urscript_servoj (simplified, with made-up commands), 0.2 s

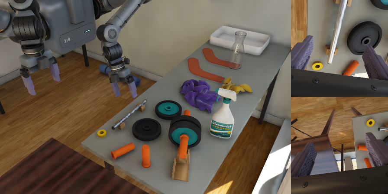R joints 3 134 11 125 -69 42 137, 345 -389 329, 0 0 -100, 0 100 0, 94. L joints 112 -2 -112 105 -65 -3 108, 435 -66 129, 31 -5 -95, 95 5 31, 94. Torso joints 586. Base. Camera 1099 -796 826, -49 64 -59, 81 59 -3
right: servoj([0.0464, 2.3459, 0.1853, 2.1881, -1.2116, 0.7384, 2.3849])
right: rq_move(0)
left: servoj([1.9552, -0.0346, -1.9622, 1.8297, -1.1260, -0.0436, 1.8880])
left: rq_move(0)
set_torso([0.586])
set_base([0.000, 0.000, 0.0000])

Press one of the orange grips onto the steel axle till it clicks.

left: servoj([1.9903, -0.0719, -2.0043, 1.8203, -1.1175, -0.0490, 1.8831])
